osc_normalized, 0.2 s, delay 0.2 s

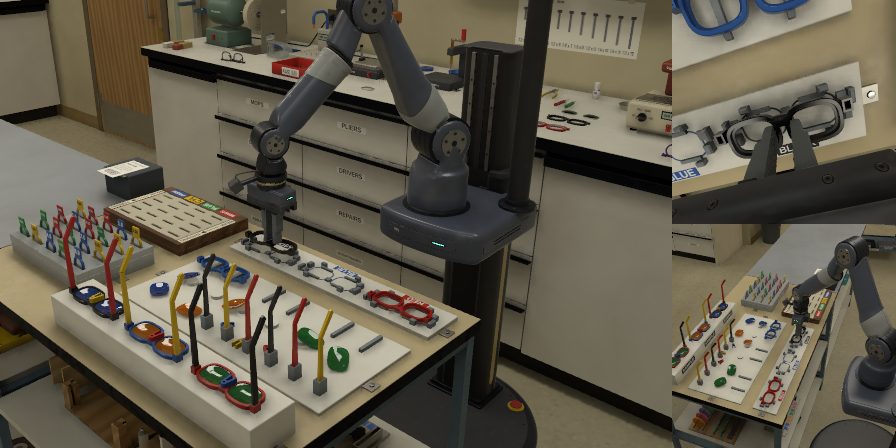R 441 -179 44, 1 0 -100, -1 -100 0, 18. Base. Camera 1452 892 730, -69 -60 -41, -66 75 1

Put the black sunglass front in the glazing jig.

[0.001, 0.003, -0.002, 0.000, 0.000, 0.000, 0.78, 0.000, 0.000, 0.000]
